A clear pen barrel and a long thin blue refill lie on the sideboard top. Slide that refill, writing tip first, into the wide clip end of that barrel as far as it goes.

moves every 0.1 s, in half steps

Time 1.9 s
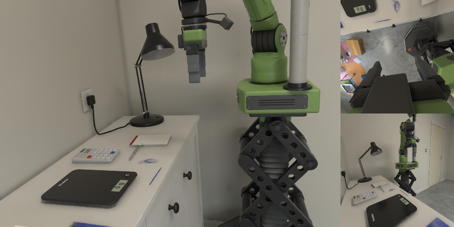C515 R516537448500600500525500597094e557450491

R501498502500500500460
R500498500500496500460
R497498500500492500460
R490498497500484500500
R482498496500474500500
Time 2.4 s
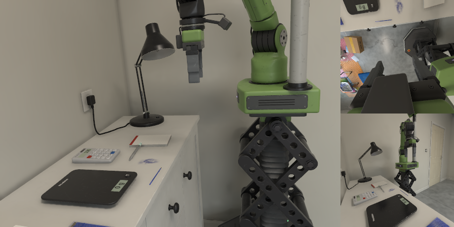C515 R514537447500600500516500599074e556451490

R477500492500468500460
R474500491498466501460
R474500491498464501465
R473500492500464500500
R471500491500462500500
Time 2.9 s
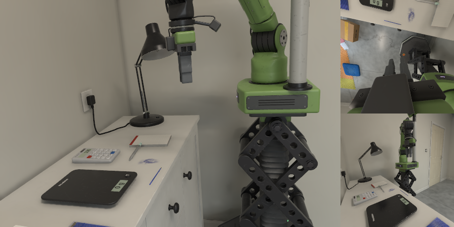C515 R506538445501600500484500599018e552455487

R471500491500462500500
R474498491498464501500
R474498491498464501500
R474500491501464502500
R473500492501464502500
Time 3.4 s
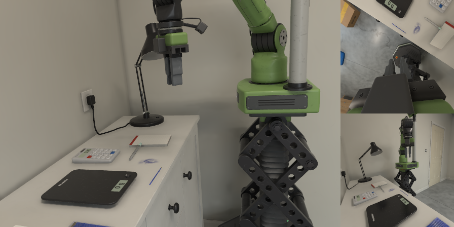C515 R499538442500600501452500587018e547461484

R474500491500464500500
R474500491498464501500
R474500491498464501500
R474498491500462500500
R474500491500462500500
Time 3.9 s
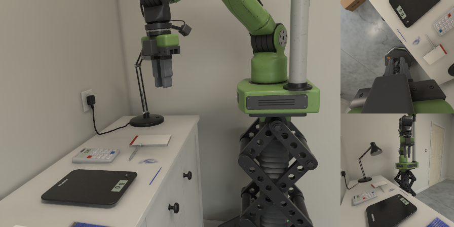C515 R491538439500600500425500566018e540469481

R474500491500464500500
R474500491500464500500
R474500491500464500500
R474500491498464501500
R474500491498466501500
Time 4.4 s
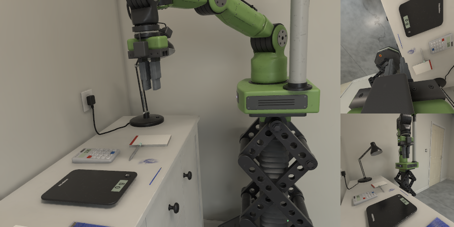C515 R483539436500600500407500538018e532481480

R481498494500474500500
R489500498500482500500
R497498500500490500500
hold
hold
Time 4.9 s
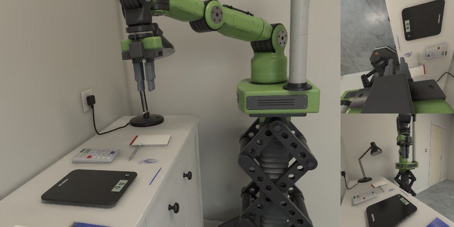C515 R481539435501600500404500526018e528493477

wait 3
R504500502
R504508502e498514501
R505520504e498524501
R503530505e500534500
R505538504e501538502
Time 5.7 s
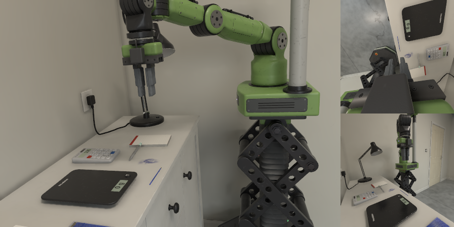C515 R480544435500600500404500527018e528498478

R504542502e500536503
R505540504e500534503
R505536504e501536502
R505534504e500540500
R504534502e500540500
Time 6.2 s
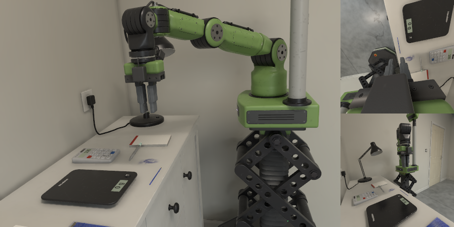C515 R481555435500600500404500527018e527507478

R504530502e500536500
R504530502e502534499
R504532502e502536499
R504530502e502538499
R505530504e500536500
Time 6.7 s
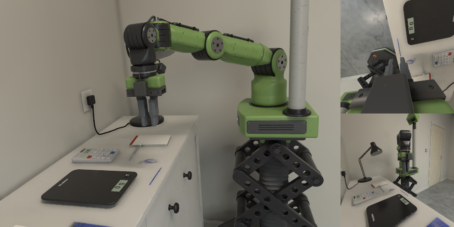C515 R480564435500600500404500527018e527516478

R505534504e500538500
R502536503e500540500
R504532502e500538500
R504528502e502536499
R504530502e502538499
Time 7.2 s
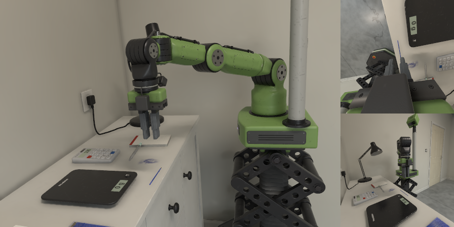C515 R480573435500600500404500527018e527525478

R504532502e502540499
R504532502e500538500
R505532504e500534500
R503534505e500536500
R502536503e500542500
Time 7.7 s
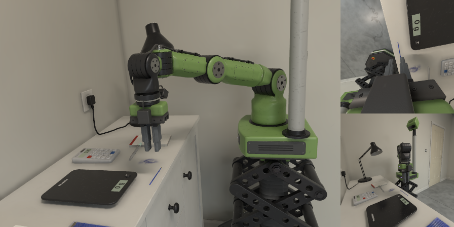C515 R481583435500600500404500527018e528535478

R504532502e500540500
R504532502e500538500
R504534502e500538500
R504532502e502536499
R504528502e502538499
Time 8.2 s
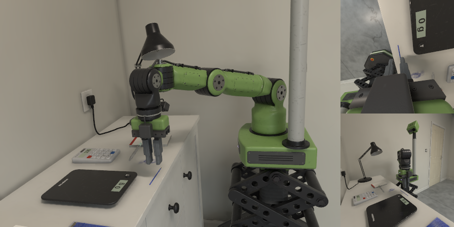C515 R481592435500600500404500527018e527544478

R504524502e502542496
R504516502e502536496
R504506502e504518495
Re502506499
hold
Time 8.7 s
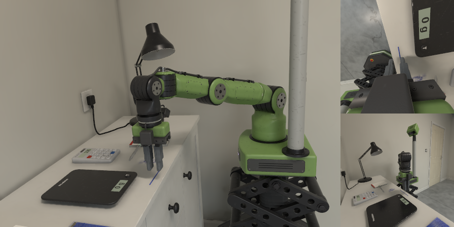C515 R481596435500600500404500527018e528550477

hold
hold
hold
R501502504
R500506507e501490504
R499508508e502486506
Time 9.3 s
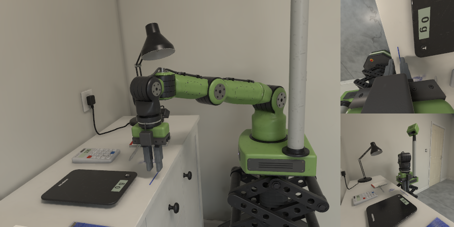C515 R480597436500600500404500527018e528550478

R499506508e503486505
R497506507e501496504
R497506507e500500503
R499508506e500502503
R501508504e500500503
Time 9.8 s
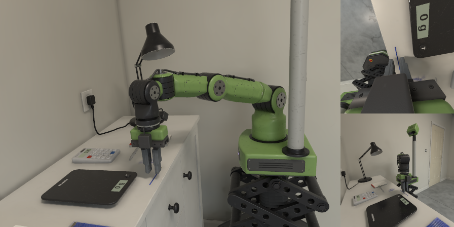C515 R479599437500600500404500527018e528548479

R502508503e500500503
R502510503498500501500e498500504
R502510503e498500504
R504508502
R503508500
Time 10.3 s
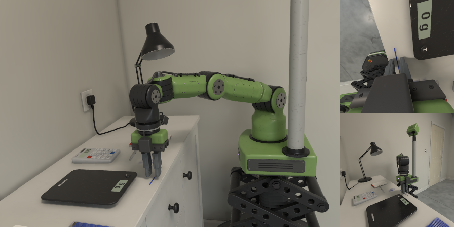C515 R479602437500600500404500527018e528547480

R503510500
R504510502
R504508502
R503508500
R501510502
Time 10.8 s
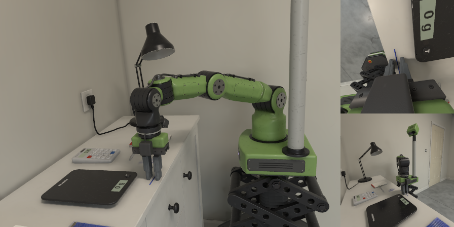C515 R479604437500600499404500527018e528547480

R503498500
hold
R501498502
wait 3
R502498503500500500482
hold
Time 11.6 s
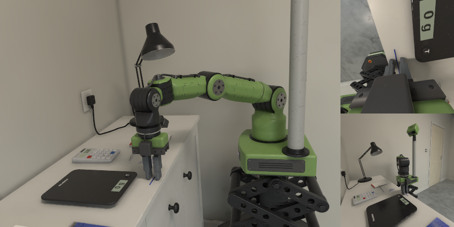C515 R479604437500600500404500527018e528547480

hold
hold
hold
hold
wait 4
R503496500
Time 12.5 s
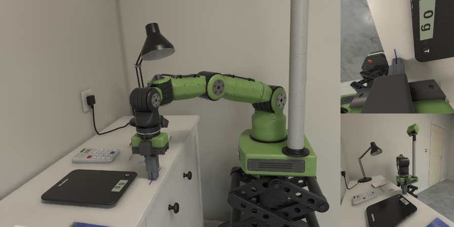C515 R479605437500600500404500527002e527547480

R503490500
R503482500
R504472502
R504466502
R504470502
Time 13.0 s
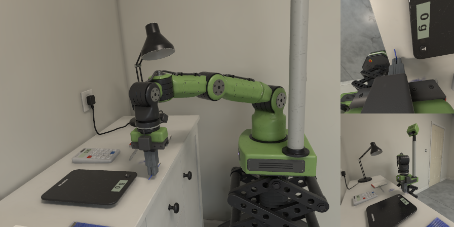C515 R479600437500600499404500527002e527547480

R504482502
hold
hold
hold
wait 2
R505494504
